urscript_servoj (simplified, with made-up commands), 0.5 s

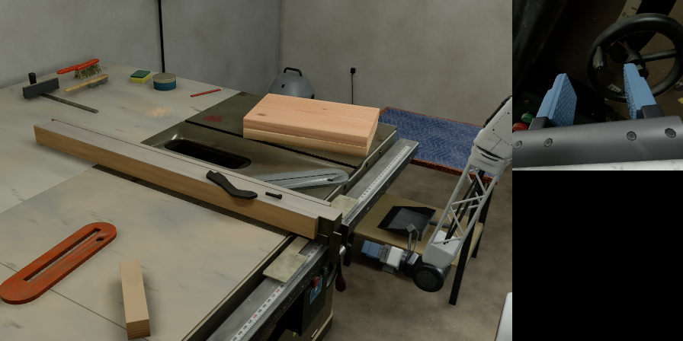R joints 10 -25 93 101 -8 -78 -138, 563 -70 711, 100 -4 0, -4 -77 -64, 56. Camera 214 1275 1672, 43 -78 -46, -87 -49 2
servoj([0.1730, -0.4437, 1.6211, 1.7599, -0.1313, -1.3665, -2.4170])
rq_move(104)

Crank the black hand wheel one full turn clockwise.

servoj([0.1348, -0.2429, 1.5154, 1.6777, -0.0921, -1.3781, -2.4108])
rq_move(119)
